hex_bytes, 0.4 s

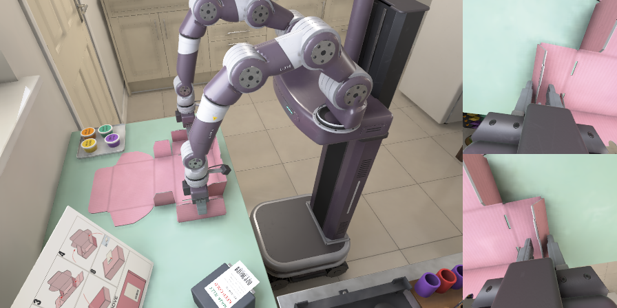R -188 787 967, 0 100 0, -19 0 98, 31. L -120 789 608, 0 100 0, -18 0 98, 30. Base. Camera 833, -2 68 73, 100 3 0

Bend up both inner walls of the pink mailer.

8028D387F7F47F67E6D8380172888380E8107FFD95800800800
